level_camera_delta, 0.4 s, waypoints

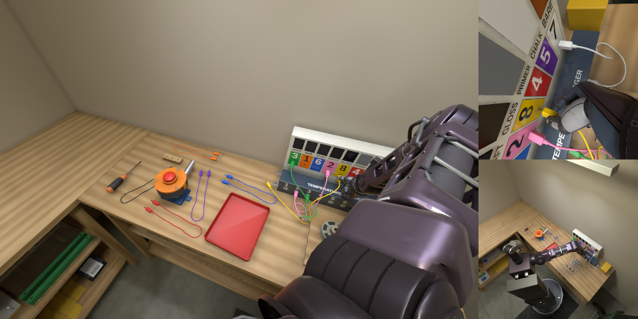R 394 600 465, -36 51 78, 65 73 -19, 2, tips 17 28 104, 16 48 106, 6 38 53, -9 36 47, -18 35 43. Base. Head -37 46. Camera 728, 1 72 69, 100 -1 0

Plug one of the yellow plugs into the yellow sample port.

R502497516500500500498t501533482i505466479r500500500l500500500 B500500500
